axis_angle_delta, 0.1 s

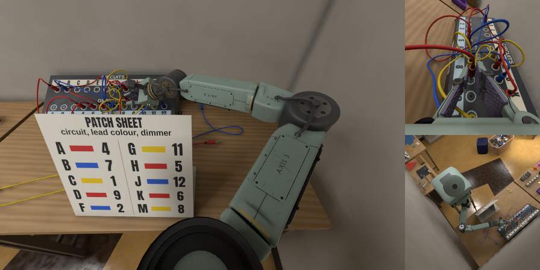R 771 264 954, 38 80 -47, 83 -6 56, 15. Base. Head -2 47. Camera 236 -3 1311, 68 -2 -73, -3 -100 0

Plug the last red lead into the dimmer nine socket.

position: 0.4 0.0 -0.7; gripper: 0.0
base: 0.0 0.0 0.0
